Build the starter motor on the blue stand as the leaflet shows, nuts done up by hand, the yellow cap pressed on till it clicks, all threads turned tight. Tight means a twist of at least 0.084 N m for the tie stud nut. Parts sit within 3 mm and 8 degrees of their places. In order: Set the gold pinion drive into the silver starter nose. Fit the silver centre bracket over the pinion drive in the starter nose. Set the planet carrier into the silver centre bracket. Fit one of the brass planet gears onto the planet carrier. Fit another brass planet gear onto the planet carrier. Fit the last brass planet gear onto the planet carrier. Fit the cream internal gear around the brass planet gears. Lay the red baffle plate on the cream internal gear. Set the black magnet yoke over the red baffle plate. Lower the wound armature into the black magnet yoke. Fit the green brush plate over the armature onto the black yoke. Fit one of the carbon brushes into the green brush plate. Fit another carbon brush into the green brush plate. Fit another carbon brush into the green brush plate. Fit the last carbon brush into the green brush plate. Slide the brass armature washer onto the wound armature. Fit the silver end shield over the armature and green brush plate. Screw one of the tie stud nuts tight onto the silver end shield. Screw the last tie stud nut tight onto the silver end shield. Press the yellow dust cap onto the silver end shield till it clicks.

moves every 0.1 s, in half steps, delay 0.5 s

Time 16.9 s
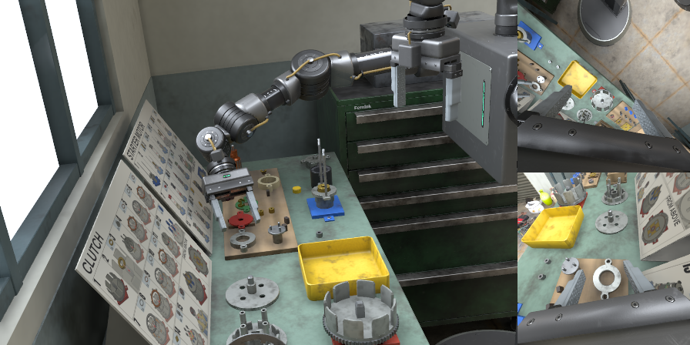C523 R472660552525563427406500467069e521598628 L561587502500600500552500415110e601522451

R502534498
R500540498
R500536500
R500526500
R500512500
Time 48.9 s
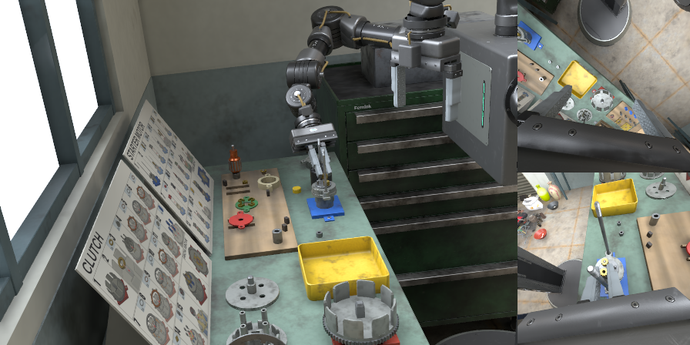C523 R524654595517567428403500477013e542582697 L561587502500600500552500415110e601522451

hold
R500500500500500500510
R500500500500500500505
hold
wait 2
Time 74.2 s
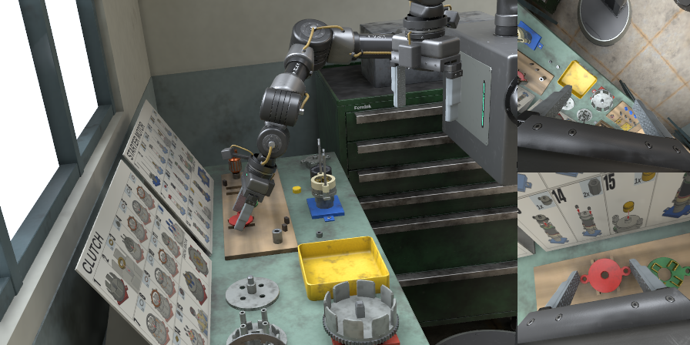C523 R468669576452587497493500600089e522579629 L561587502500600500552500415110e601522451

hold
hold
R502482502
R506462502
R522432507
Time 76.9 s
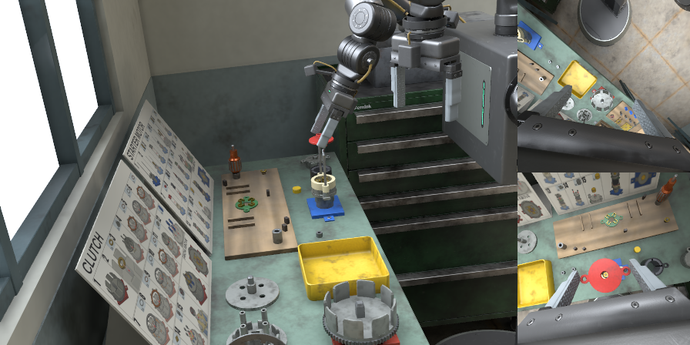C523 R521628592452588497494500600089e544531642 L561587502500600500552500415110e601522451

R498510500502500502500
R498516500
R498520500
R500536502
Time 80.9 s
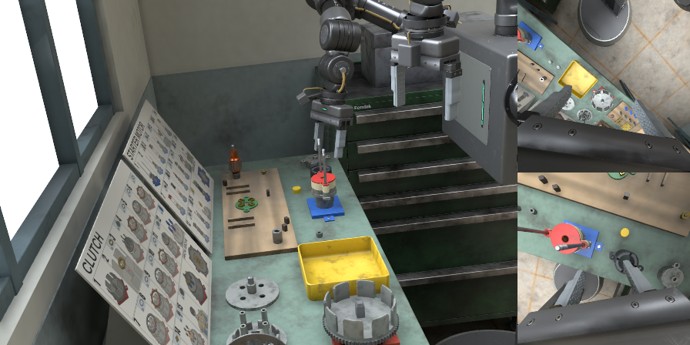C523 R527649620490599492436500577068e540556682 L561587503500600500552500415110e601522451

hold
R500500500
hold
hold
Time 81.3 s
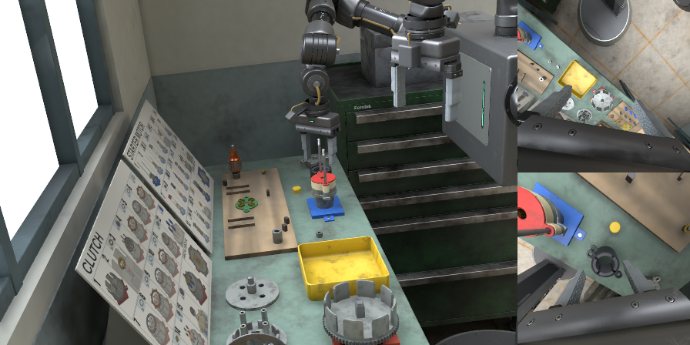C523 R524657627500600499422501562068e538560681 L561587502500600500552500415110e601522451

hold
R500508500
R500520502
R500534502
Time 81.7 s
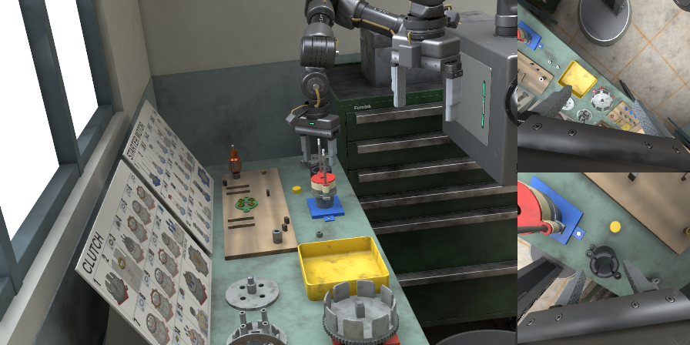C523 R524658627501600500421501561068e537560680 L561587502500600500552500415110e601522451

R498540502
R500536500
R500524500
hold
hold
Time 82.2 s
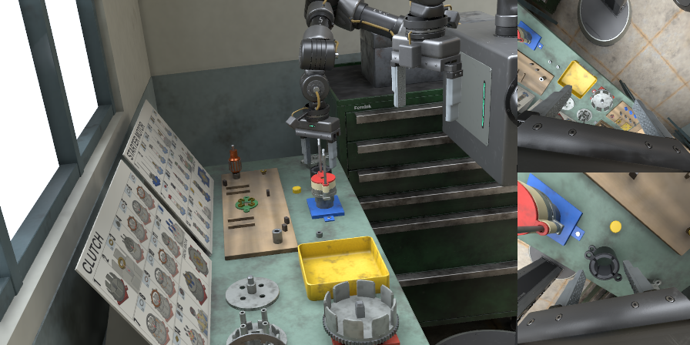C523 R524661628501600500421501561068e536563680 L561587502500600500552500415110e601522451

hold
R500500500502500502460
R500500500502500500460
R500500500500500500460
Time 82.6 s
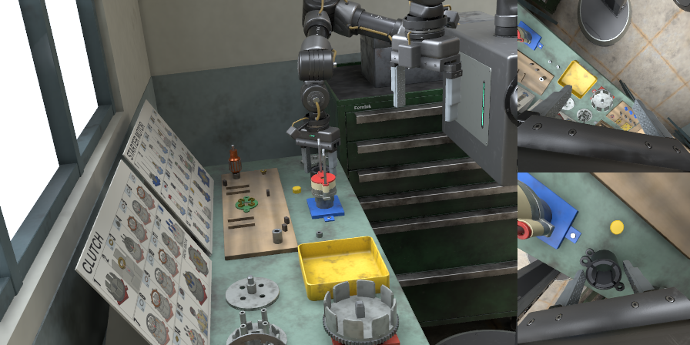C523 R523666628501600500421501561068e535567680 L561587502500600500552500415110e601522451

R500500500500500500460
R500500500500500500490
R500500500500500500490
R500500500500500500490
hold
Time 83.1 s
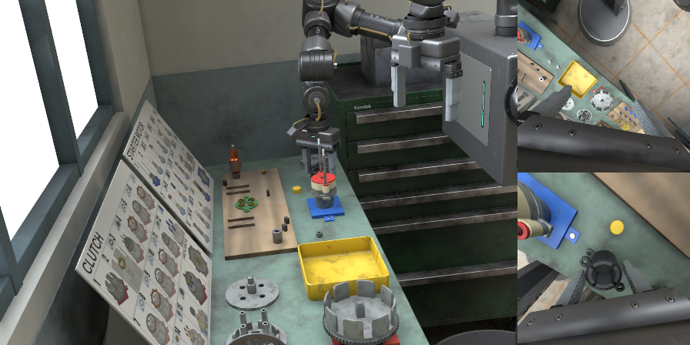C523 R523666628500600501421500561057e534567679 L561587502500600500552500415110e601522451

hold
hold
hold
R500482500
R500462500e512468503
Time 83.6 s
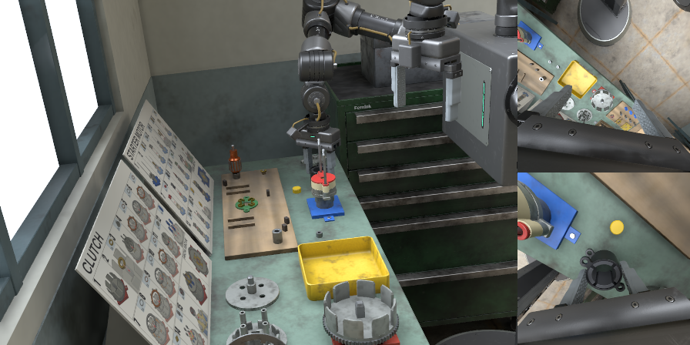C523 R523666628500600501421500561057e534567679 L561587502500600500552500415110e601522451

R500424498e524442505
R502394494e534426506
R501376488500498500500e540418502
R501376480500496500500e540420492
R498380468500494500500e535424476
R496382456e532426466
R497390438500496500500e524432449
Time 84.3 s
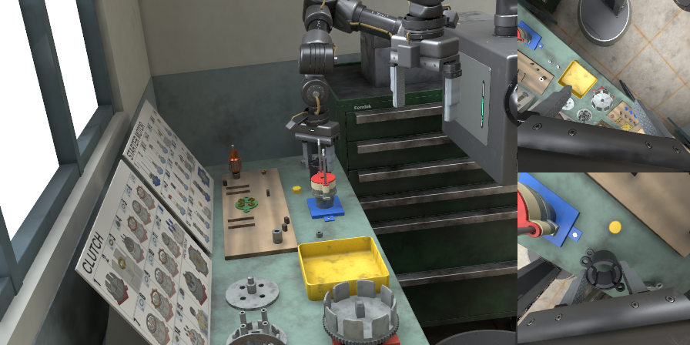C523 R523657628500600501421500561057e538558680 L561587502500600500552500415110e601522451

R496402424500496500500e515440435
R495422406500494502500e504450418
R495446396500494502500e496464408
R495486398500496500500e482488409
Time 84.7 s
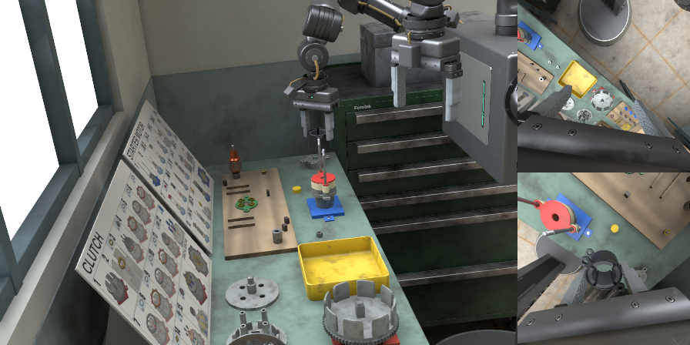C523 R523633623500600501419500559057e545543677 L561587502500600500552500415110e601522451

R496518412498496500500e472508421
R497536442e474518449
R499534474
R502522496
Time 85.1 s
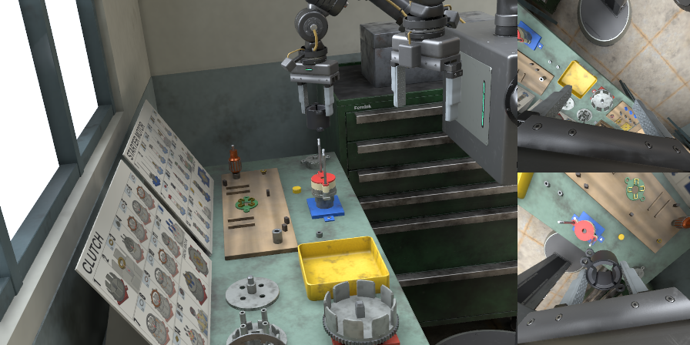C523 R523617610500600501418500557057e547534666 L561587502500600500552500415110e601522451

R502506502500500500500
hold
hold
hold
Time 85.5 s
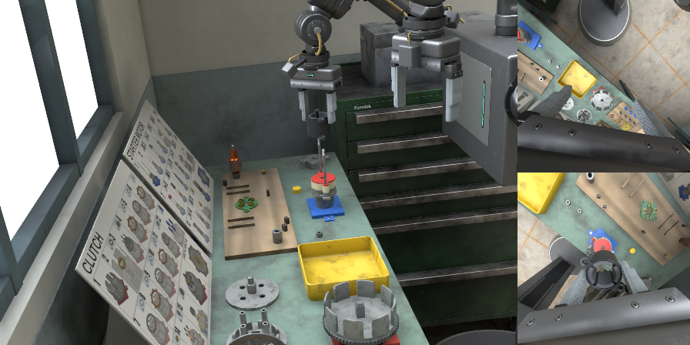C523 R522619592500600500416500554057e542535650 L561588502500600500552500415110e601522451

hold
hold
R500502502
R500506502
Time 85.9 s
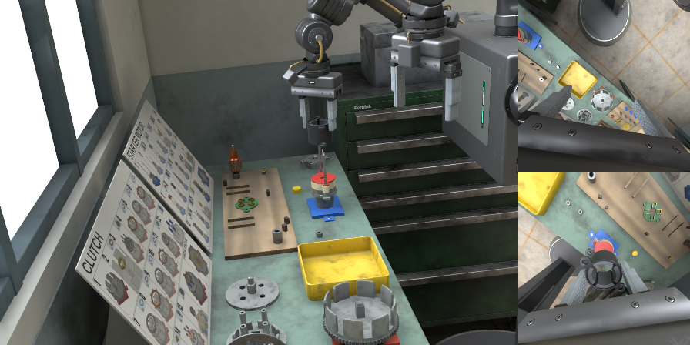C523 R522621592500600500416500554057e542536650 L561587502500600500552500415110e601522451

R500512502
R502516500
R502532500
R502546500
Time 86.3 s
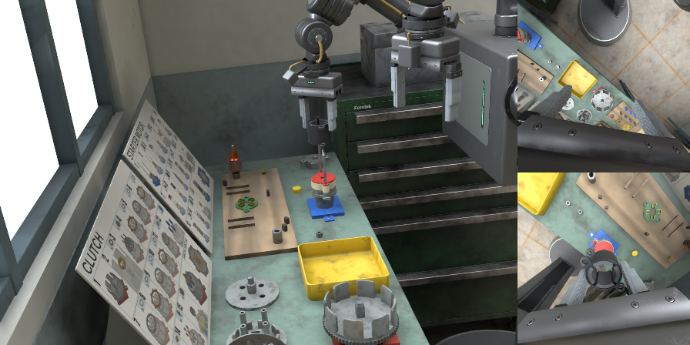C523 R522621592500600500416500554057e542536650 L561587502500600500552500415110e601522451

R500548500
R500540500
R500534500
R502534502
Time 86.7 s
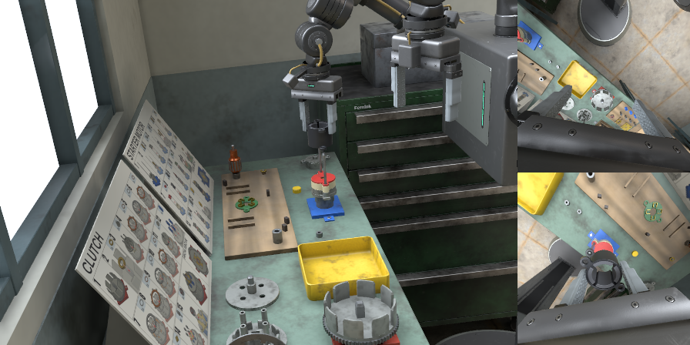C523 R522624592500600500416500554057e540538650 L561587502500600500552500415110e601522451

R502542502
R502550500
R500542500e486522491
R500524500
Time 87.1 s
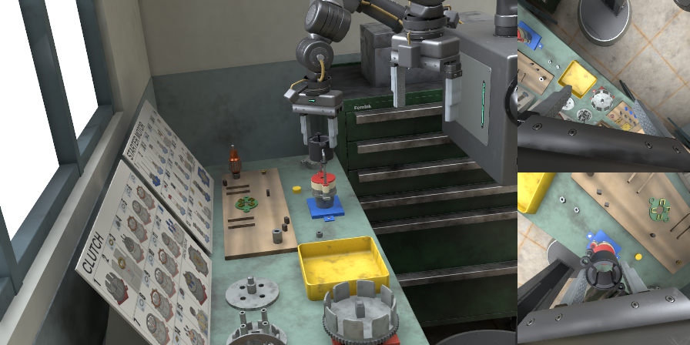C523 R522634592500600500416500554058e536544649 L561587502500600500552500415110e601522451

R500508500
R502500500
hold
hold
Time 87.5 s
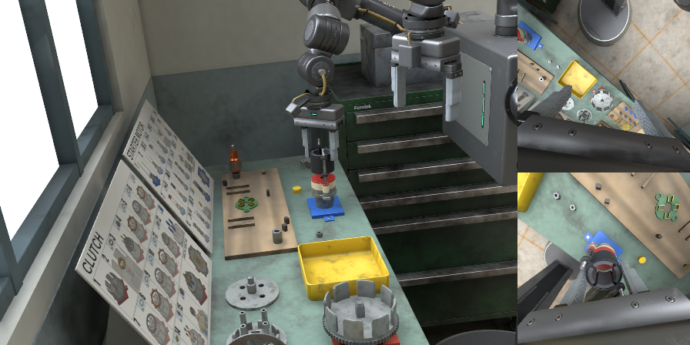C523 R522643592500600500416500554057e532549648 L561587502500600500552500415110e601522451

hold
R500500500500500500510
R500500500500500500506
hold
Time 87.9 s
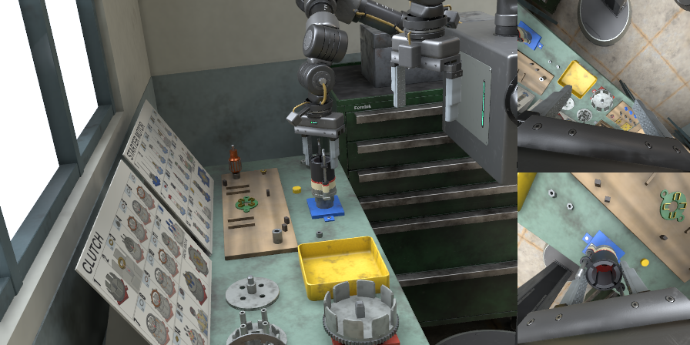C523 R522645592500600500416500554057e532550648 L561587502500600500552500415110e601522451

hold
hold
hold
R502484500
R500468502
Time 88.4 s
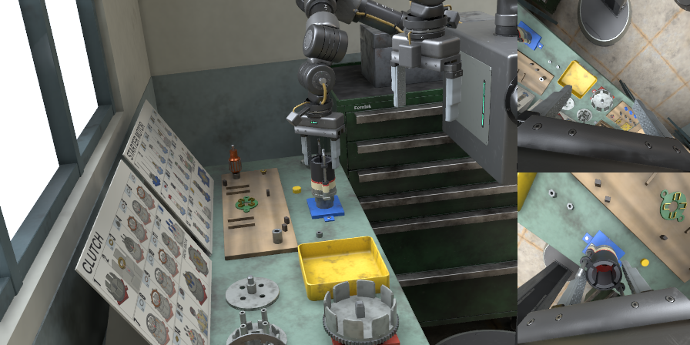C523 R522645592500600500416500554063e532550648 L561587502500600500552500415110e601522451

R490452510500502500500
R479446521500506500467
R456452544500516500500
R437468563500526500500
R424486578500534500500
R420498580500538500500
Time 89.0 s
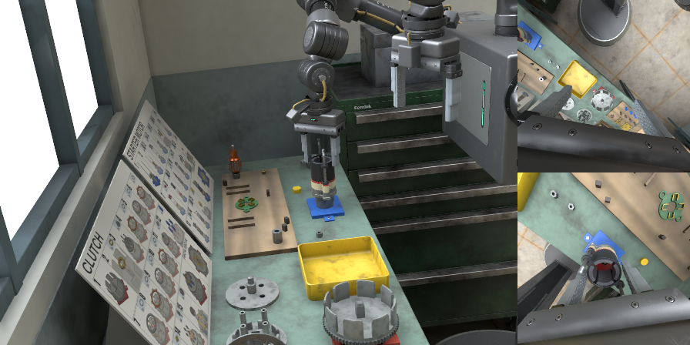C523 R522641592500600500416500554063e534547649 L561587502500600500552500415110e601522451

R420506580502538500500e501514530
R422510578502538500500e499516522
R422512578500538502500e495520518
R422514578500538502500
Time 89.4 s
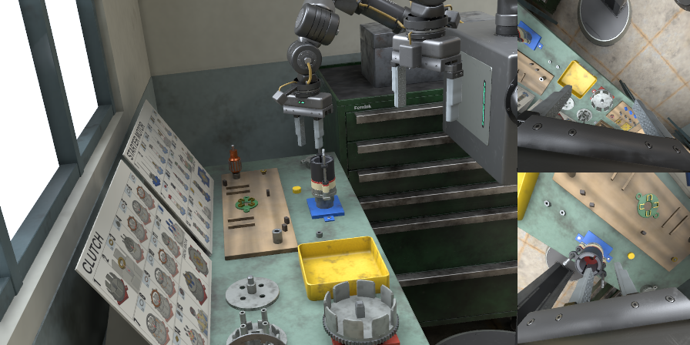C523 R513633601500600500424500564030e536545658 L561587502500600500552500415110e601522451

R420518580500538502500
R422520580502540500500
R422522578502538500500
R423522574502538502500
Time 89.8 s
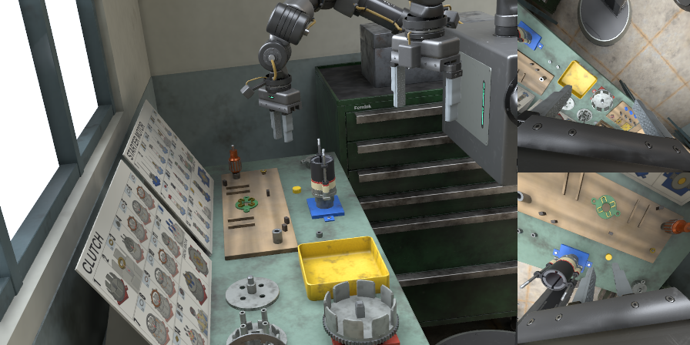C523 R497634617501600500443500582030e536549663 L561587502500600500552500415110e601522451

R431520567500534502500
R441518559500530502500
R456514542500522502500
R471510525502512502500
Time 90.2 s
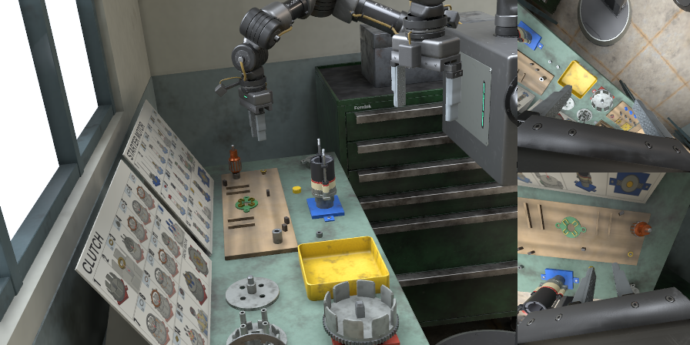C523 R481638633501600500467500594030e533555663 L561587502500600500552500415110e601522451

R486504511502506502500
hold
hold
hold
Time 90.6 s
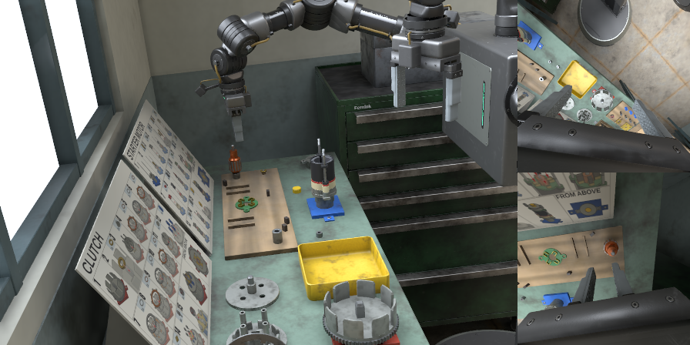C523 R468641646500600500489500599030e528562658 L561587502500600500552500415110e601522451

hold
hold
hold
R498502500
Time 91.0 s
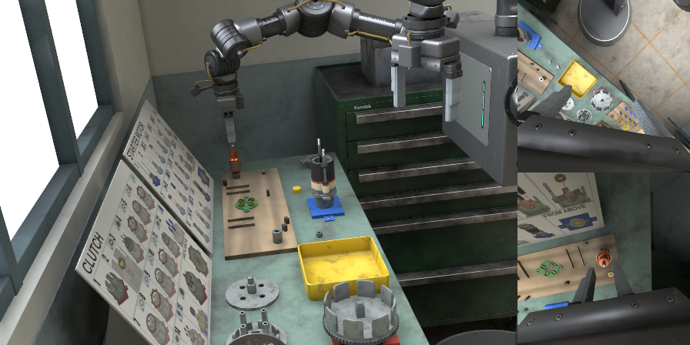C523 R465642648500600500493500600030e528563657 L561587502500600500552500415110e601522451

R494506500
R492510500
R492510500
R496516500
R500524500
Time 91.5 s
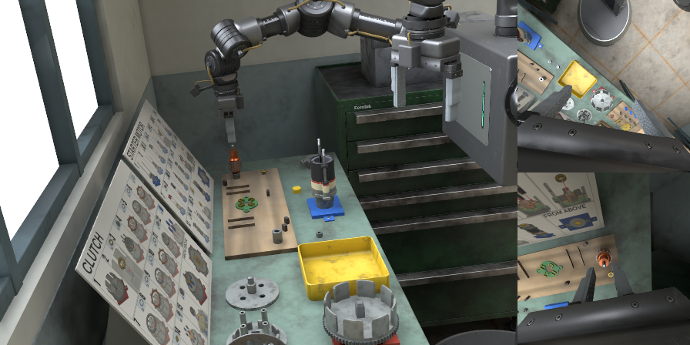C523 R465642648499600500493500600030e528563657 L561587502500600500552500415110e601522451

R500538500
R500546500
R500540500
R500528502
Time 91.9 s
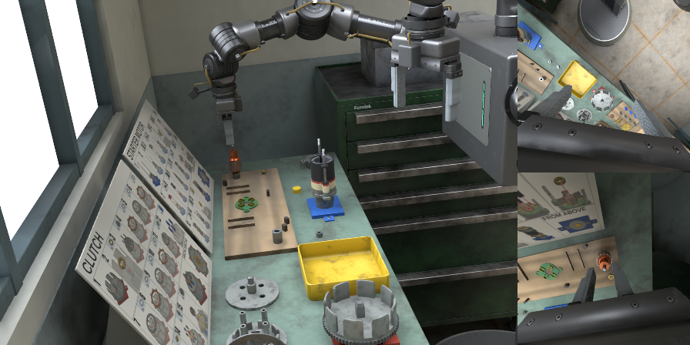C523 R464645648500600500493500600030e527565655 L561587502500600500552500415110e601522451

R500512500
hold
hold
R500500500500500498470
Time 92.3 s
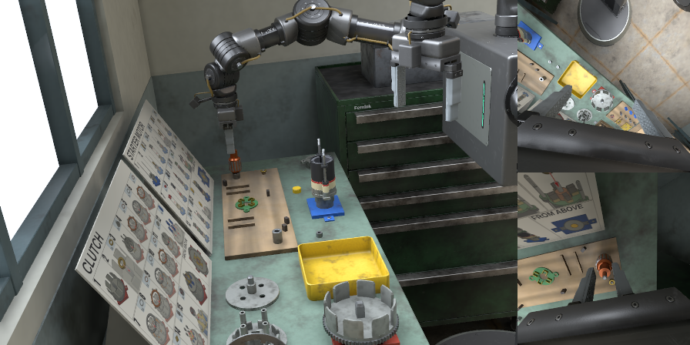C523 R464653648500600500493500600030e526570657 L561587502500600500552500415110e601522451

hold
hold
hold
hold
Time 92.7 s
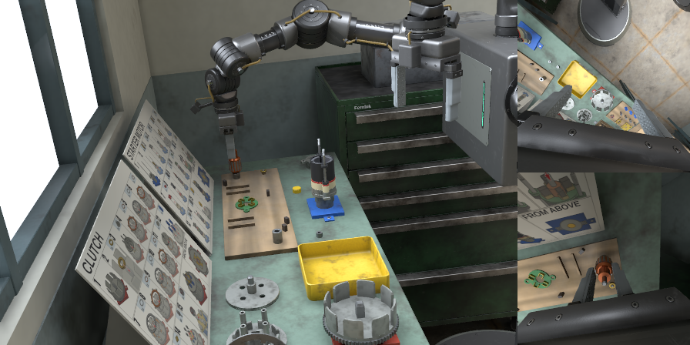C523 R464654648499600500493500600030e525571657 L561587502500600500552500415110e601522451

hold
hold
hold
R500482500
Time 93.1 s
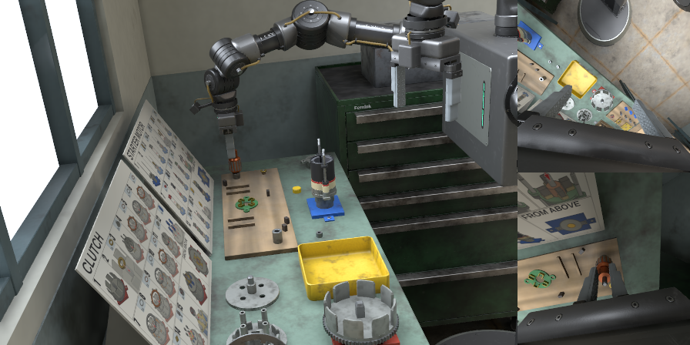C523 R464654648500600500493500600020e525571656 L561587502500600500552500415110e601522451

R500464500
R500438500
R504422498
R517418483
R534426466
R552434449
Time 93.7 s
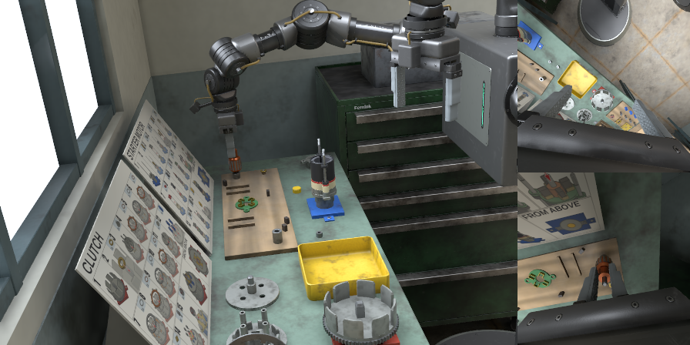C523 R464652648501600500493500600020e525570656 L561587502500600500552500415110e601522451

R565434437498500500500e536434530
R575436428e539430524
R578438424e539436514
R580444420e536440500
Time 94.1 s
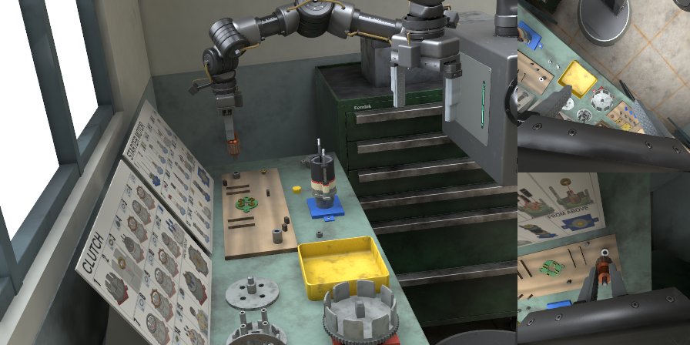C523 R467638645500600501493499600020e528560656 L561587502500600500552500415110e601522451

R580448420500502498500e536442492
R580454420e531450488
R582458418e531452482
R586464418e531454478
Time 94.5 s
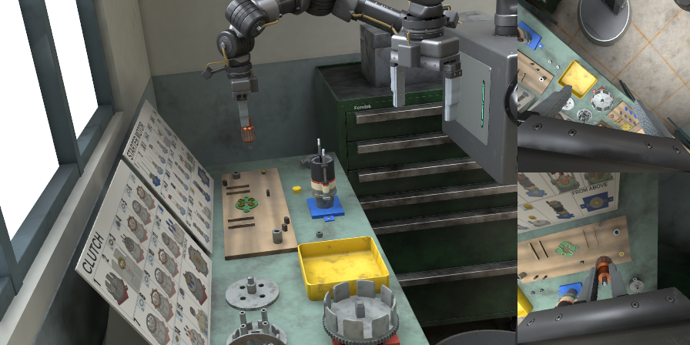C523 R480626632500600500493500600020e536548660 L561587502500600500552500415110e601522451

R586470418e525460475
R586480416e515474473
R584494416e505488470
R575520426e493504472
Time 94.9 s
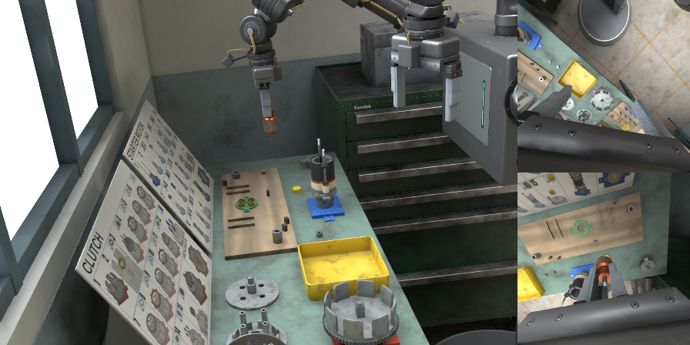C523 R496617616500600500494500600020e542537659 L561587502500600500552500415110e601522451

R557542441e481516475
R534548464500502498500e477522483
R515538483e482520491
R506520496e490512498
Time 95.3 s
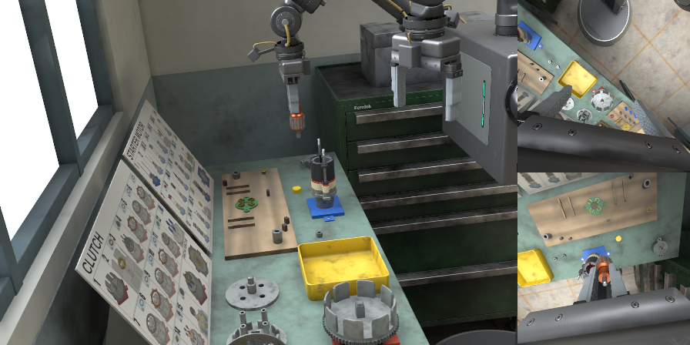C523 R513613601500600500494500600020e546532654 L561587502500600500552500415110e601522451

Re498502502
R502498500
hold
hold
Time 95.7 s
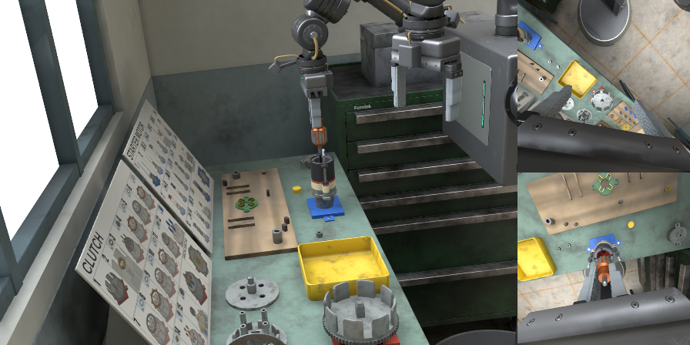C523 R521621593500600501495500600020e542535650 L561587502500600500552500415110e601522451

hold
hold
hold
hold
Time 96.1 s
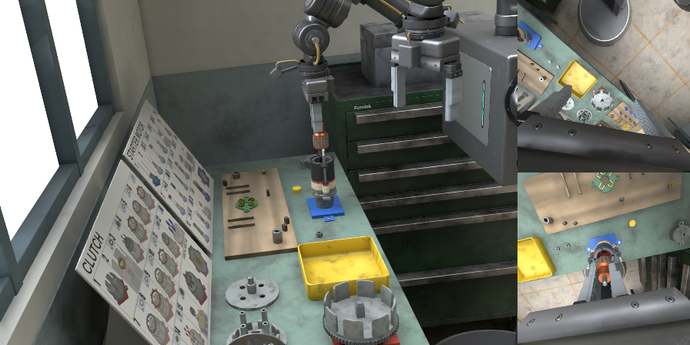C523 R521622592500600500495500600020e542536650 L561587502500600500552500415110e601522451

hold
R500522500
R502544500
R502546502
R500528502
R500526502
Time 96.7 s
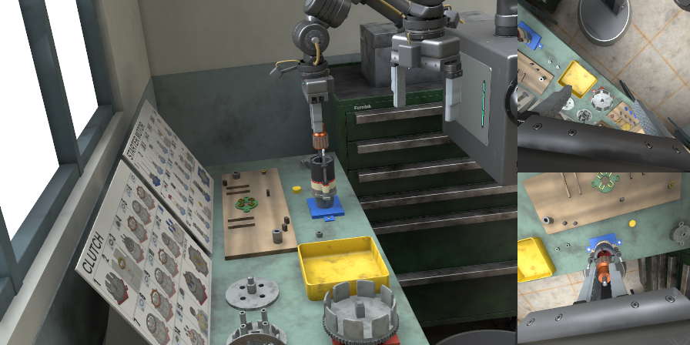C523 R521622592500600500494500600020e541536650 L561587502500600500552500415110e601522451

R502532500
R502532500
R500524500
R500518500
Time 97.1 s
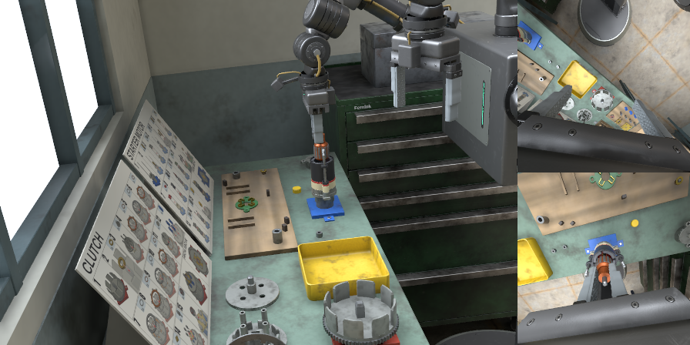C523 R521630593501600500494500600020e538540650 L561587502500600500552500415110e601522451

R502518500
R502514500
R500512500
R500506500
